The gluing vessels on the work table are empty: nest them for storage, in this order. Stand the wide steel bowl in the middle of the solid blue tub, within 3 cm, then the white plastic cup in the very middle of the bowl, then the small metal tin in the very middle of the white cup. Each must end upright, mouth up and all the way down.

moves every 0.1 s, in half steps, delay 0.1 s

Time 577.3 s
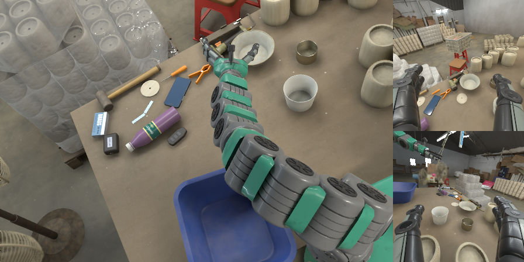C560 R611750473400507507506481598126t500425646i512574647m488574647e700701427 L477720435499529596598520495126t500575645i512426647m488426647e491665317

hold
R492506503502500496500t500506500i500494500m500494500 L489502493500498500500
R480512510505500491500t500512500i500489500m500489500 L472502484500494500500
R464520518509498483500i500489500m500489500 L449502471500488500500
R449530525516498475500t500510499i500489499m500489499 L431500458500482500500
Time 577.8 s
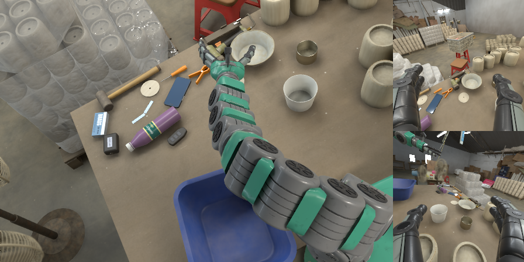C560 R609752475401511507504478598116t500433646i512566647m488566647e698700428 L473720432496529596598520498126t500575645i512426647m488426647e490665316

R438534528519498472500t500507500i500489500m500489500 L422500449500480500500
R434534529519500470500t500506500i500489500m500489500 L420500443500480500500
R433534528521500468500t500505500i500488500m500488500 L419500439500478500500
R431536526522500470500t500506500i500489500m500489500 L421500435500478500500
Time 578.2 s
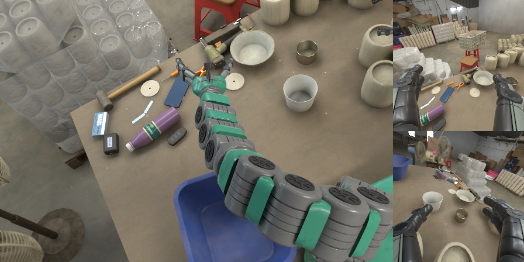C560 R595760481405531508496465594094t500442646i512553647m488553647e685695435 L456720421482529594597520512126t500575645i512426647m488426647e489666308

R429536523522500470500t500507500i500489500m500489500 L424500433500478500500e507496464
R425534521524500469500t500508500i500488500m500488500 L427498430498478501500e511496466
R424536519525500470500t500509500i500488500m500488500 L430500428497478500500
R424538517526500472500t500509500i500488500m500488500 L433500425499478498500
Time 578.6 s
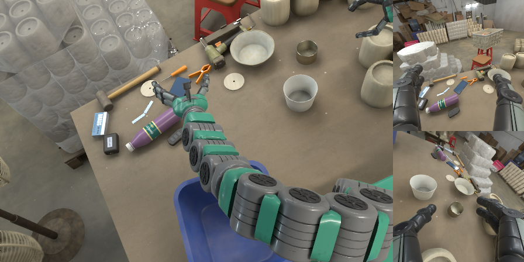C560 R579768486414549513485452586073t500450646i512540647m488540647e668691439 L439720405467529590594520528126t500575645i512426647m488426647e490666299

R421538513526502472500t500509500i500488500m500488500 L437500420500478500500
R420536512526502472500t500509500i500489500m500489500 L440498417500478500500
R419536510527500473500t500510500i500494500m500494500 L443498418500478500500
R417538507527500473500t500512500i500496500m500496500 L446500415500478500500
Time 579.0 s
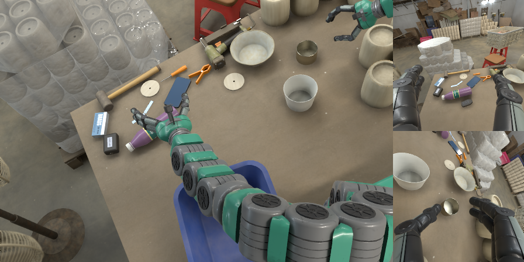C560 R563777489425562522473441576049t500461646i512527647m488527647e650690441 L425720388453529583588520543126t500575645i512426647m488426647e493667290

R417538504527502473500t500512500 L452500416500480500500
R416538503529502475500t500503499i500496499m500496499 L456500418500480500500e519498472
R414540501530500477500t500509497i500491497m500491497 L467500432498484501500e517498479
R412542501530500477500t500501500i500499500m500499500 L479500453498488501500
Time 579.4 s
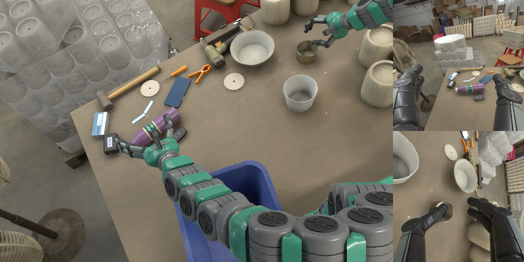C560 R544786490436569534461433563035t500471645i512523646m488523646e630693442 L415720369441529575581520556126t500575645i512426647m488426647e496667282

R412546501528500478500t500508498i500497499m500497499 L487500474
R413550500525502483500t500499501i500505501m500505501 L494500489
R420552502519502488500t500501501e412558495
R430558504
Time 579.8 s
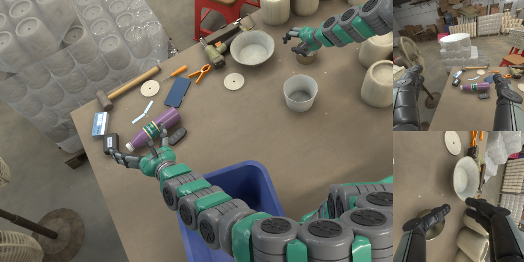C560 R526796491445570546450429550029t500476644i512521646m488521646e607701441 L412720364438529573578520559126t500575645i512426647m488426647e498668279

R447552506506502498500
R464536506504502499500
R480522503
hold
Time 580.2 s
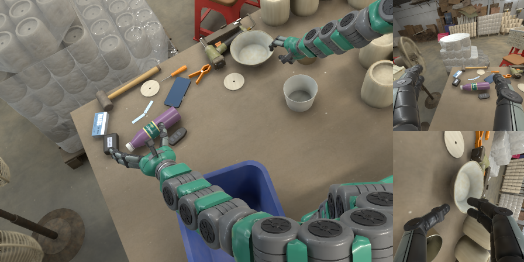C560 R515806492447570548449429548032t500475646i512524646m488524646e593711441 L412720364438529573578520559126t500575645i512426647m488426647e498668279

R498500501
hold
Rt500501500
R494510505
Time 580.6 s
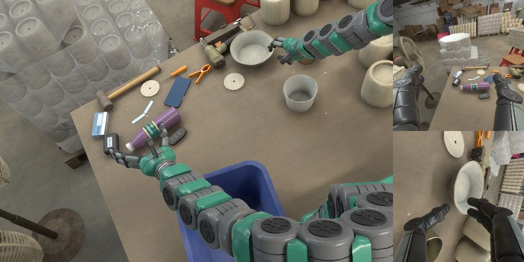C560 R515806492447570549449428548032t500475646i512524646m488524646e592713440 L412720365438529573578520559126t500575645i512426647m488426647e498668279

R486524511t500506498i500497499m500497499
R479536519t500502500i500498501m500498501
R473544521t500504499i500498500m500498500
R476542521t500508498i500494499m500494499
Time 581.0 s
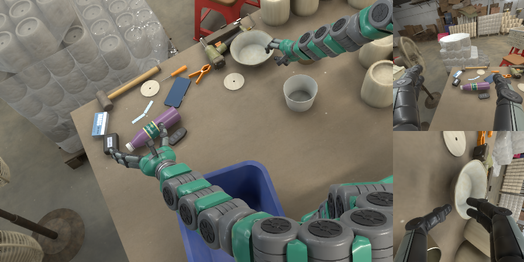C560 R511812495447570549449428548027t500479645i512522646m488522646e588717441 L412720365438529573578520559126t500575645i512426647m488426647e498668279

R480538516t500501500i500499500m500499500
R483528514t500497501
R487524513e476524496
R492520506e483518498
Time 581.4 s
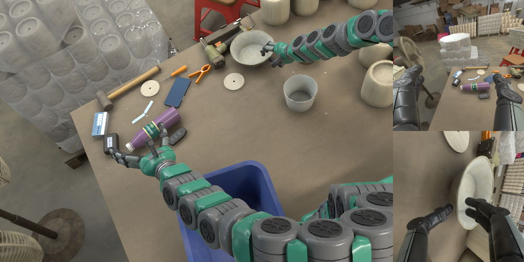C560 R507820499448570549449428548023t500480645i512520646m488520646e580725440 L412720365438529573578520559126t500575645i512426647m488426647e498668279

hold
hold
hold
hold
hold
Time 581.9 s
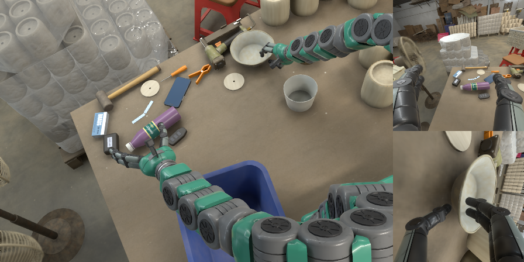C560 R506822500448570549449428548026t500478645i512521646m488521646e578727440 L412720365438529573578520559126t500575645i512426647m488426647e498668279

Rt500503500i500497500m500497500
Rt500505500i500496500m500496500
Ri500496500m500496500
Rt500505500i500496500m500496500
Rt500505500i500496500m500496500
Rt500505500i500496500m500496500
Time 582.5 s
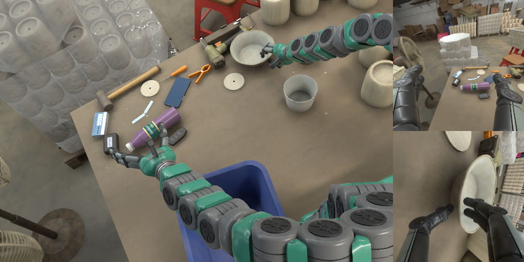C560 R506822500448570549449428548016t500484645i512517646m488517646e578727440 L412720365438529573578520559126t500575645i512426647m488426647e498668279

Rt500505500i500496500m500496500
Rt500505500i500496500m500496500
Rt500505500i500496500m500496500
Rt500505500i500496500m500496500
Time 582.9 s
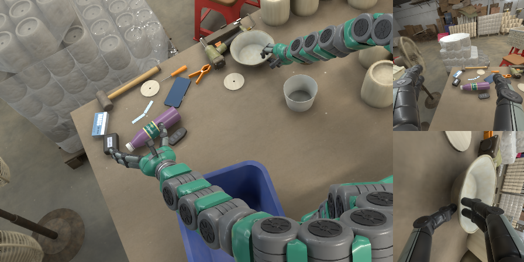C560 R506822500448570549449428548006t500490645i512512646m488512646e578727440 L412720365438529573578520559126t500575645i512426647m488426647e498668279

Rt500500499i500495500m500495500
Rt500499500i500495500m500500499
Rt500506498i500497499m500496499
Rt500515494i500492496m500491496
Rt500523488i500486492m500484493
Rt500523487i500484491m500482491
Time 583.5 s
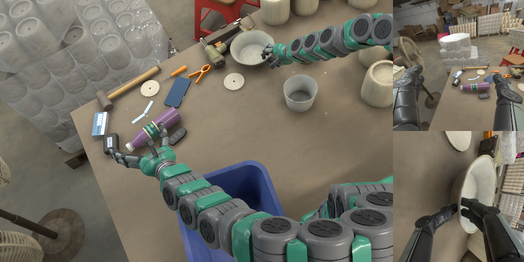C560 R506822500448570549449428548000t500492645i512509647m488510647e578727440 L412720365438529573578520559126t500575645i512426647m488426647e498668279

R500494500i500483491
R498478501m500482491
R498458501
R499438498
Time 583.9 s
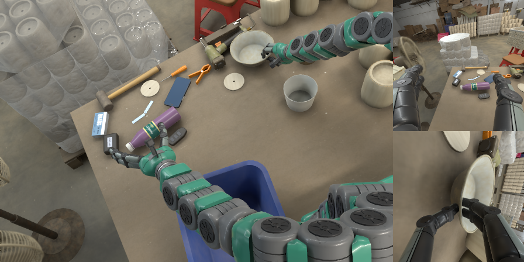C560 R506820500448570549449428548000t500494645i512509646m488510646e578725441 L412720365438529573578520559126t500575645i512426647m488426647e498668279

R502432499
R502444503
R500462500
R500480500
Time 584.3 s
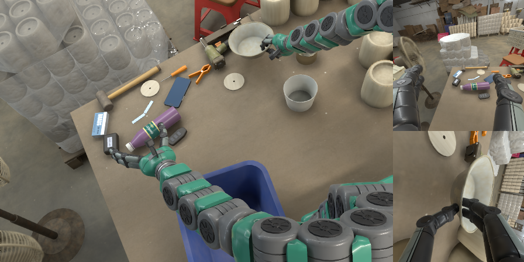C560 R506807500448570549449428548000t500494645i512509646m488510646e578712441 L412720364438529573578520559126t500575645i512426647m488426647e498668279

R500492500
hold
hold
R488490484501492502500
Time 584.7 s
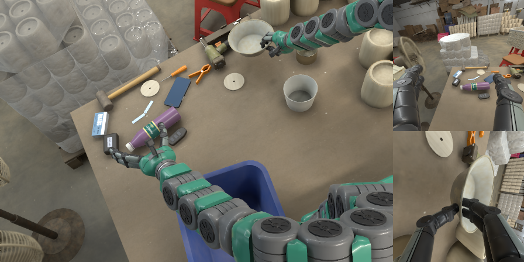C560 R506804500448570549449428548000t500494645i512509646m488510646e578709441 L412720365438529573579520559126t500575645i512426647m488426647e498668279

R474480464501484502500
R461470441500476500500t500520489m500481491
R452464426500468500500
R450460420501464502500
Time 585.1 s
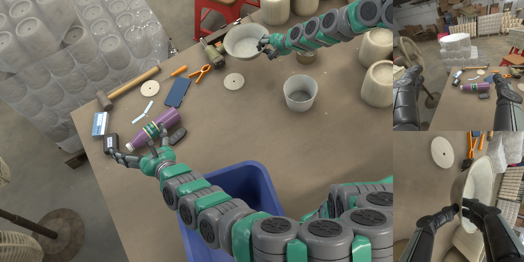C560 R501800492443570543444428542000t500494645i512509646m488510646e579706438 L412720365438529573578520559126t500575645i512426647m488426647e498668279

R450458417500464503500
R452456413500462503500
R455456413500462503500
R456456412498462501500
